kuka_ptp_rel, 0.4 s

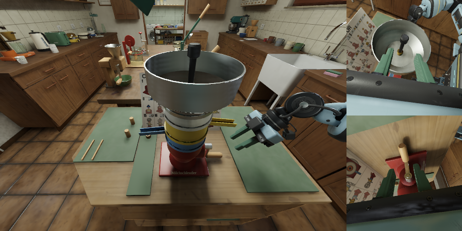R joints 130 67 -106 112 -61 61 125, 466 -239 924, 0 56 -83, -100 0 -1, 38. L joints 142 36 -64 94 -56 75 -6, 451 44 1299, 13 -77 -63, -98 -17 1, 44. Torso joints 380. Base. Head 0 42. Camera 208 0 1289, 74 0 -67, 0 -100 0

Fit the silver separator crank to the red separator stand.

END
